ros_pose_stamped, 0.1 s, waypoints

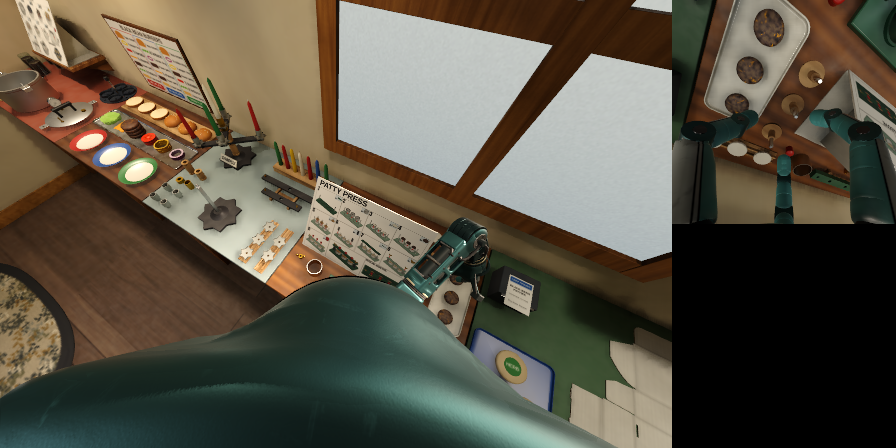R 390 -300 138, 9 7 -99, 33 94 9, 70, tips 0 -43 152, 37 21 153, -38 22 153. Base. Camera 97 11 838, 50 9 -86, 17 -99 0
pose: {position: {x: 0.3895, y: -0.3002, z: 0.1382}, orientation: {x: 0.172, y: 0.984, z: 0.040, w: 0.037}}
gripper: {position: 0.0696}
thumb: {thumb_x: 0.0000, thumb_y: -0.0428, thumb_z: 0.1522}
index: {index_x: 0.0372, index_y: 0.0215, index_z: 0.1528}
middle: {middle_x: -0.0377, middle_y: 0.0218, middle_z: 0.1527}
base: {forward: 0.0000, left: 0.0000, turn_left: 0.000}

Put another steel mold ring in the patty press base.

pose: {position: {x: 0.3891, y: -0.3002, z: 0.1384}, orientation: {x: 0.172, y: 0.984, z: 0.041, w: 0.038}}
gripper: {position: 0.0702}
thumb: {thumb_x: 0.0000, thumb_y: -0.0439, thumb_z: 0.1522}
index: {index_x: 0.0376, index_y: 0.0212, index_z: 0.1528}
middle: {middle_x: -0.0382, middle_y: 0.0216, middle_z: 0.1528}
base: {forward: 0.0034, left: 0.0000, turn_left: 0.000}
